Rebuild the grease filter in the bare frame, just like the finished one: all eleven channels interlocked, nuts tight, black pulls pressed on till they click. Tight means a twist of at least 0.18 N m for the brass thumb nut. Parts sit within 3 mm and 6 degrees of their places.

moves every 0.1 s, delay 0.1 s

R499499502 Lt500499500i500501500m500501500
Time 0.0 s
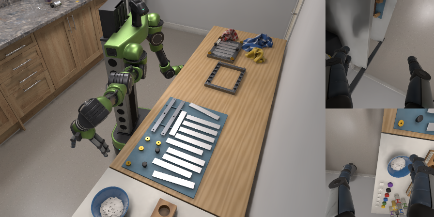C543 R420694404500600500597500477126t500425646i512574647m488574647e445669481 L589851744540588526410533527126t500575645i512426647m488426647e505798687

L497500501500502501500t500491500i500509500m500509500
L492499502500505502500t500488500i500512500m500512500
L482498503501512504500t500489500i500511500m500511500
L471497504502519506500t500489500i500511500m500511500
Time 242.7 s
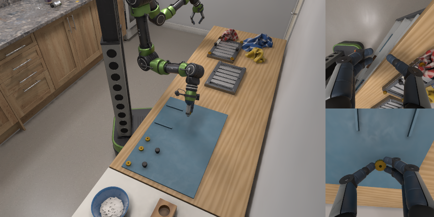C543 R533727492500600499521501598017t500482645i512517647m488516646e473692564 L567719753500600500600500503030t500524645i512477646m488477647e484686702

R560500554501465499500
R560500553501465499500
R560500553501466499500
R560499553500466499500
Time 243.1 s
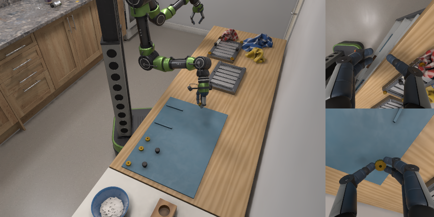C543 R552727509500600500484500599017t500482645i512517647m488516646e475692566 L567719753500600500600500503030t500524645i512477646m488477647e484686702

R560499554500465499500
R560499554500465499500
R560500553501465499500
R560500553501465499500
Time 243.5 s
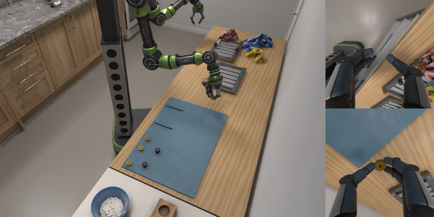C543 R570727526500600499449501586017t500482645i512517647m488516646e480691566 L567719753500600500600500503030t500524645i512477646m488477647e484686702

R560502553501465499500
R560504553501465499500
R560506553501466499500
R559508552501466499500
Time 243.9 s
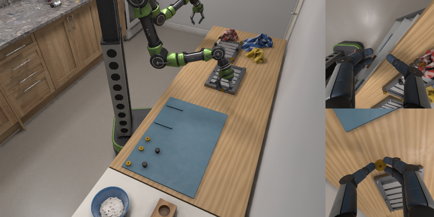C543 R589728542500600499421500561017t500482645i512517647m488516646e490689567 L567719753500600500600500503030t500524645i512477646m488477647e484686702

R555509548501469499500
R548509542501472499500
R537508532501479499500
R526506522500485499500
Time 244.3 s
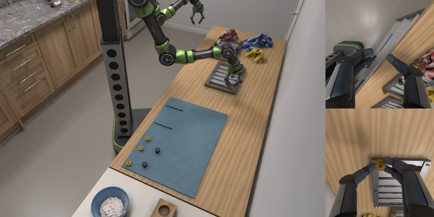C543 R606731557500600500405500532017t500482645i512517647m488516646e502685568 L568719753500600500600500503030t500524645i512477646m488477647e484687702

R515503512
hold
hold
R500499500501499499500
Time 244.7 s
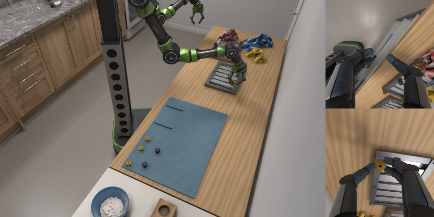C543 R611733561500600499403500523017t500482645i512517647m488516646e507683569 L567719753500600499600500503030t500524645i512477646m488477647e484687702

hold
hold
hold
R497508495500500501500
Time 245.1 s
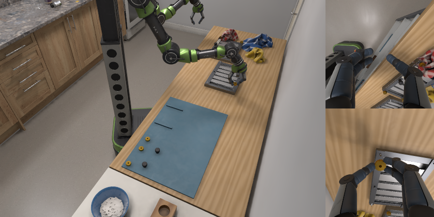C543 R611733561501600500403501522017t500482645i512517647m488516646e507683569 L567719753500600499600500503030t500524645i512477646m488477647e484687702

R495515492
R495519491
R496517494
R498512497
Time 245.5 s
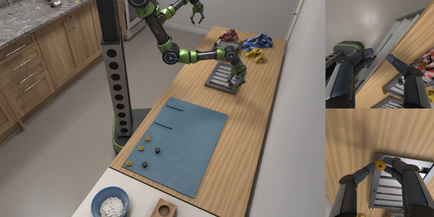C543 R610737560500600500403500522017t500482645i512517647m488516646e507683569 L567719753500600499600500503030t500524645i512477646m488477647e484687702

R498508498
R498504499
R498503500
hold
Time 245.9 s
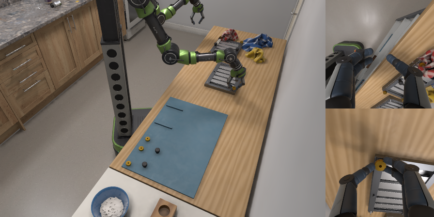C543 R610740559500600500403500522017t500482645i512517647m488516646e506683568 L567719753500600499600500503030t500524645i512477646m488477647e484687702

R500501501
R500500500
R500500499
R500501499
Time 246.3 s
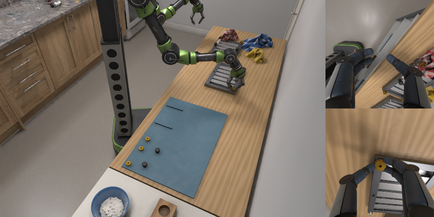C543 R610740559500600500403500522017t500482645i512517647m488516646e506683569 L567719753500600499600500503030t500524645i512477646m488477647e484687702

R499502499
R499503500
R498503500
hold
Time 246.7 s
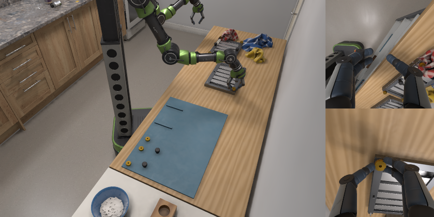C543 R610741559500600500403500522017t500482645i512517647m488516646e506683568 L567719753500600499600500503030t500524645i512477646m488477647e484687702

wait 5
R498500499
hold
hold
R498500498500522500500
R499499498500543500500t500511497m500492497
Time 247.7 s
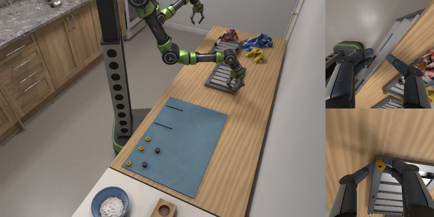C543 R610742559500600500403500522017t500482645i512516646m488515646e506683568 L567719753500600499600500503030t500524645i512477646m488477647e484687702

R499499498500563500500
R499499498499572500500t500511496i500491497
R499499498499576500500
R499499498498578500500
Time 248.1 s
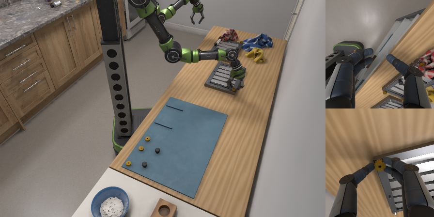C543 R610742559499600501427498568017t500481645i512515646m488515646e511681571 L567719753500600499600500504030t500524645i512477646m488477647e484687702

R498499498498578500500
R498499498498578500500i500492497m500493497
R498499498498578500500
R498499499499577501500t500508498i500493498m500494498
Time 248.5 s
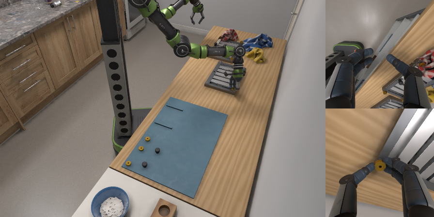C543 R610742559500600502501498600017t500482645i512516646m488515646e524672573 L567719753500600499600500503030t500524645i512477646m488477647e484687702

R498498498499560501500t500503499i500497499m500497499
R498498498t500499500i500500501m500501500
R498499498499498501500t500498500i500501500m500502500
R499499499500464500500t500497500i500502500m500503500
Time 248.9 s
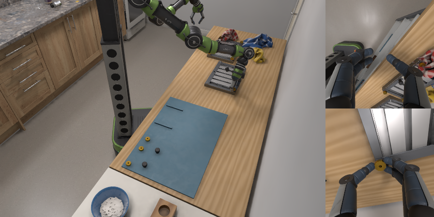C543 R610742559500600500564500577019t500481645i512517647m488516646e538658572 L567719753500600499600500504030t500524645i512477646m488477647e484687702

R499499499500440500500t500496500i500503499m500504500
R498498499500428500500t500496500i500505499m500505500
R498498498500423500500m500504500
R499498499499422499500i500503500m500503500
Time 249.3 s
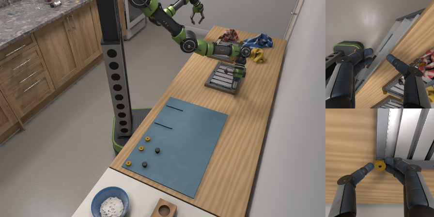C543 R610742559499600501513499599028t500476645i512521646m488521646e525672573 L567719753500600499600500503030t500524645i512477646m488477647e484687702

R500499499499422499500
R500499499499422498500t500502500i500498500m500498500
R500499499500423498500i500499500m500498500
R500498499500424498500t500501500m500499500
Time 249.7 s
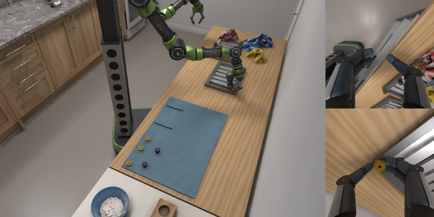C543 R610742559498600501443498582030t500476645i512523646m488523646e514679572 L567719753500600499600500503030t500524645i512477646m488477647e484687702

R501497499500441497500t500504500i500496500m500496500
Rt500504500
R501499499500499498500t500501500i500499500m500499500
R500499499501532499500t500502499i500500499m500500499
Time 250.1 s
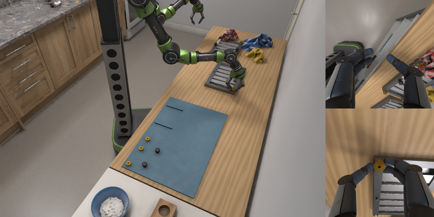C543 R610742559499600499404499528023t500479645i512520646m488519646e507683569 L567719753500600499600500503030t500524645i512477646m488477647e484687702

R499500499501556500500t500505498i500497499m500497499
R499499499500569500500t500511496i500492498m500492498
R499499499499575500500
R499498499498577500500
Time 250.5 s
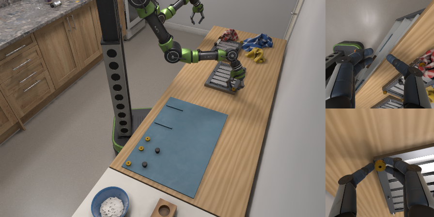C543 R610742559499600501425498566019t500481644i512517645m488517645e511681571 L568719753500600499600500504030t500524645i512477646m488477647e484687702

R498498499498578500500
R498498499498578500500
R498498499498578500500
R498498499498578501500
